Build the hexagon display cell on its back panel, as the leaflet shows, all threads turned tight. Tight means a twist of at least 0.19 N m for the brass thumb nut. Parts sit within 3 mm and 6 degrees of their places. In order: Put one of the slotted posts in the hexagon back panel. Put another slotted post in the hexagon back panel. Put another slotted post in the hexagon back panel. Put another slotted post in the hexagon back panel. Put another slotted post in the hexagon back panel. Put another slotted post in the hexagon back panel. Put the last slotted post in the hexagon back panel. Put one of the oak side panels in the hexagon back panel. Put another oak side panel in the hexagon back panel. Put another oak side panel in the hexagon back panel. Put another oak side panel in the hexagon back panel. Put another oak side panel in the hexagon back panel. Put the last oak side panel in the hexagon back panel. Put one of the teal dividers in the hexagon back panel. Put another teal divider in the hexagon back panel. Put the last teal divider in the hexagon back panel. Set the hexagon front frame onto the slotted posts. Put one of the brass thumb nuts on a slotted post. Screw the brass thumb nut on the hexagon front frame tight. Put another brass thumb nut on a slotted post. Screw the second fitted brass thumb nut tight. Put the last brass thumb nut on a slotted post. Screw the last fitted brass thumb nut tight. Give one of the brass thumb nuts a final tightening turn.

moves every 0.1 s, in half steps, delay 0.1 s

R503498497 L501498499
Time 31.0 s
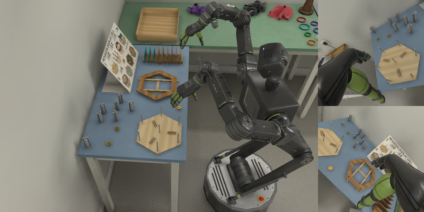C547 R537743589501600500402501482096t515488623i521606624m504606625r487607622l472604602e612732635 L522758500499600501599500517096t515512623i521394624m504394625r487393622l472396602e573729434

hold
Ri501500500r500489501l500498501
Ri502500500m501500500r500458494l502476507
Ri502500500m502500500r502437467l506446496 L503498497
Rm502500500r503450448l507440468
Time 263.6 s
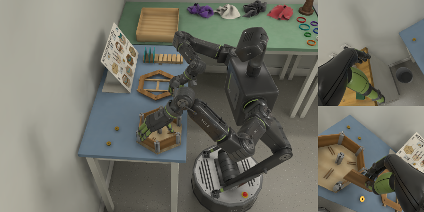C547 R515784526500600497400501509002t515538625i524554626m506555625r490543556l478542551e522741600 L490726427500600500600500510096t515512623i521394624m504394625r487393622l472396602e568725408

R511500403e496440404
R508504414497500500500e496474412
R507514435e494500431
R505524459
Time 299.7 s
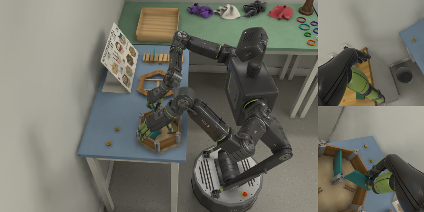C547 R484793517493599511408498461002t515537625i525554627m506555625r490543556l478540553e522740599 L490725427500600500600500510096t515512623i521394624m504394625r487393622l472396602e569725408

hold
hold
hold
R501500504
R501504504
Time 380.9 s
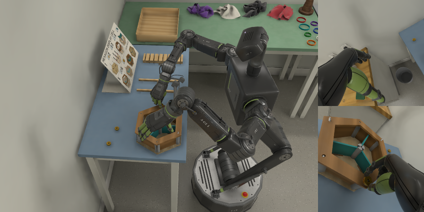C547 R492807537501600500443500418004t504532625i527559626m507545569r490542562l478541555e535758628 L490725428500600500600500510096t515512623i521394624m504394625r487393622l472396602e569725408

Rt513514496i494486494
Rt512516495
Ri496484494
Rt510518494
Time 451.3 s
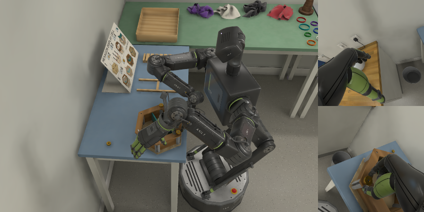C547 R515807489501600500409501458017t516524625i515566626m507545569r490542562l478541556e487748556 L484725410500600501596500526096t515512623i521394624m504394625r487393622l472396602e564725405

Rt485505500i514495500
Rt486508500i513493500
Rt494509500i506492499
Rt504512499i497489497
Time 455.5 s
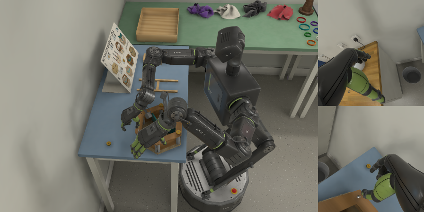C547 R450798488501600501403501474031t515515624i515579626m506544574r490540566l479539559e484747572 L483725411500600500596500526096t515512623i521394624m504394625r487393622l472396602e564725405

R398506501499508501500
R400512503500508503500
R411532500499508501500
R424554499499506501500
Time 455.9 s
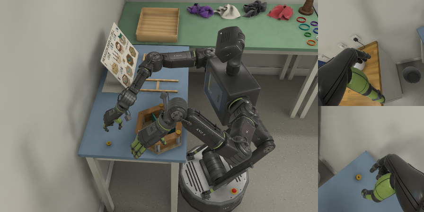C547 R427801488501600501402501480031t515515624i515579626m506544574r490540566l479539559e485750565 L484725411500600500596500526096t515512623i521394624m504394625r487393622l472396602e564725405

R449570499500504503500
R479578501
R497574500
R503562500
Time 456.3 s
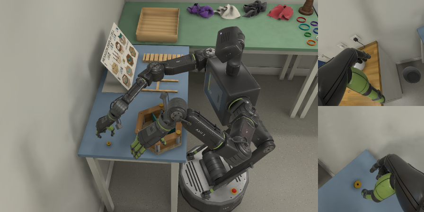C547 R418818488500600501402500482031t515515624i515579626m506544574r490540566l479539559e487762555 L483726410500600500596500526096t515512623i521394624m504394625r487393622l472396602e564725405

R504546501e506520489
R504532501
R504518501
hold
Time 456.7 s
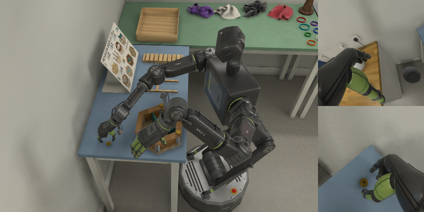C547 R418826488500600500402500482031t515515624i515579626m506544574r490540566l479539559e487764554 L484725411500600500596500526096t515512623i521394624m504394625r487393622l472396602e564725404

hold
hold
hold
R503510503499500499500t500506500i500495500
R504524504499502499500
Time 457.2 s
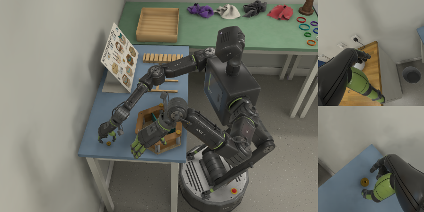C547 R418827488500600500402500482031t515515624i515579626m506544574r490540566l479539559e488765554 L484725411500600500596500526096t515512623i521394624m504394625r487393622l472396602e564725404

R504526504t500505500i500494500
R503516503t500504500i500494500
R503506503t500504500i500494500
Rt500504500i500494500
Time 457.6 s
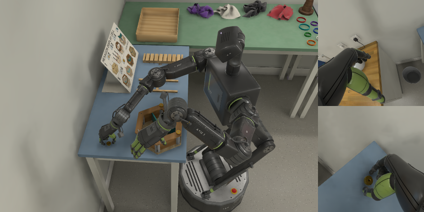C547 R418832488500600500401500483021t515522624i515571626m506544574r490540566l479539559e488768554 L483725411500600500596500526096t515512623i521394624m504394625r487393622l472396602e564725404

R501498504t500504500i500494500
Rt500504500i500494500
Rt500505500i500493500
Rt500505500i500493500
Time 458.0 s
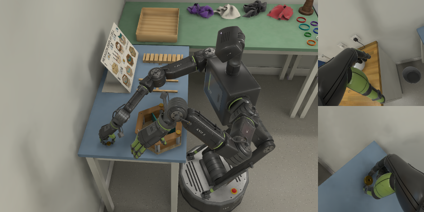C547 R418832488500600500401500483013t515526625i515565626m506544574r490540566l479539559e488768553 L484725411500600500596500526096t515512623i521394624m504394625r487393622l472396602e564725404

Rt500503499i500494498
R503496503t501509497i502489496m500500498r500500498l500500499
R503478503t501516495i503485494m500500497r500500497l500500497
R503454503t501518495i502485495m500500497
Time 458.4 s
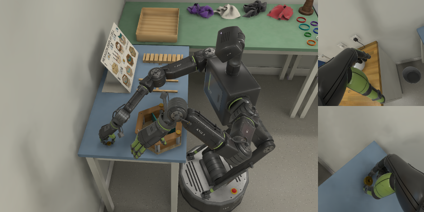C547 R418832488501600500401501483012t515526624i516562625m506544573r490540565l479540559e488768553 L484725411500600500596500526096t515512623i521394624m504394625r487393622l472396602e564725404

R501432504i502485495m500500497r500500497l501501498
R504416504m500500497r500500497l501501498
R510402504m500500497l501501498e493446513
R520396503500502500500m500500497r500500497l500500498
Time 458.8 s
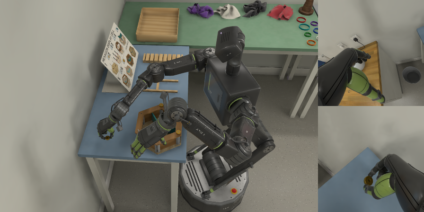C547 R418816488500600500401500483011t515527624i515562625m506544569r491540561l479540555e487762556 L484725411500600500596500526096t515512623i521394624m504394625r487393622l472396602e564725404

R537398506500506500500
R554408509499508499500t502517495m500500497r500500497l500500498
R575432511499512499500
R593454513501516499500m500500497r499501498l500501498e500464531
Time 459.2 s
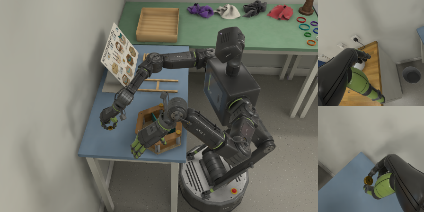C547 R430795490500600499401500490011t515527624i515562625m506544565r491540558l479541553e485747565 L484725411500600500596500526096t515512623i521394624m504394625r487393622l472396602e564725405

R604476513501518499500e500472523
R606492512501518499500e501480516
R599504513501516499500t502516496m500501499r500502499e501490507
R586508511500514497500e501494501
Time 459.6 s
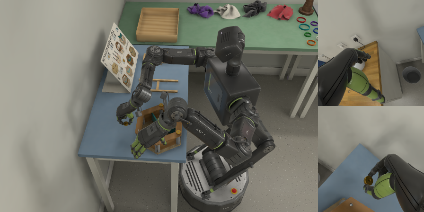C547 R449792492499600500400499501011t515527624i515562625m507544564r490541557l478541552e485743569 L484725410500600501596500526096t515512623i521394624m504394625r487393622l472396602e564725404

R565518509500512497500e500504494
R542528506501508499500
R523530503
R508524503
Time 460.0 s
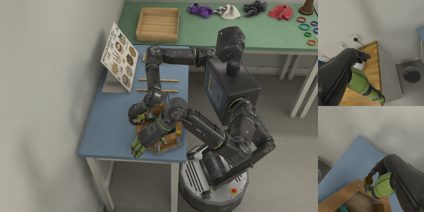C547 R461796493500600500400500508011t515527624i515562625m507545563r490542556l478541551e485743569 L484725411500600500596500526096t515512623i521394624m504394625r487393622l472396602e564725405

R503512503
hold
R501498501
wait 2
R501502501
